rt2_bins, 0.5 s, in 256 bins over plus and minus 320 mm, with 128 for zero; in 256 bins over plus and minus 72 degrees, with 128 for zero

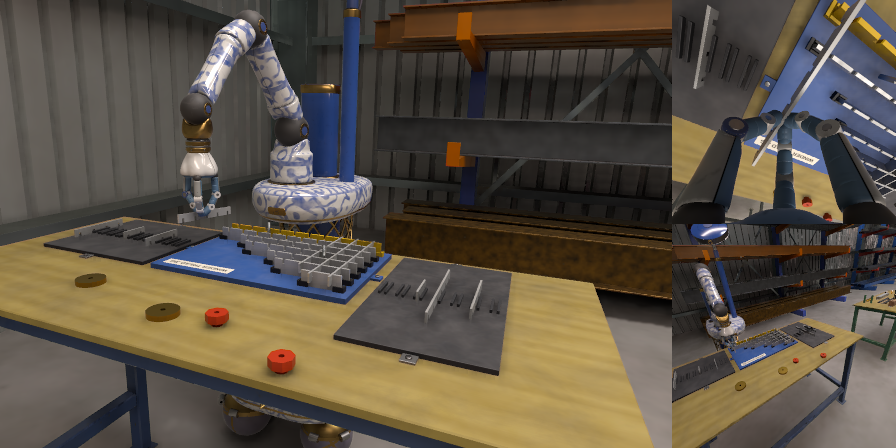R 488 -33 956, -2 0 -100, 1 100 0, 1, tips 0 -10 146, 5 5 145, -6 5 144. Base. Camera 1424 710 1207, -90 -36 -23, -38 93 3

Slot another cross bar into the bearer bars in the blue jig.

0 123 183 129 128 130 128 255 128 128 128 128 128 128 128 128 128 128 128 128
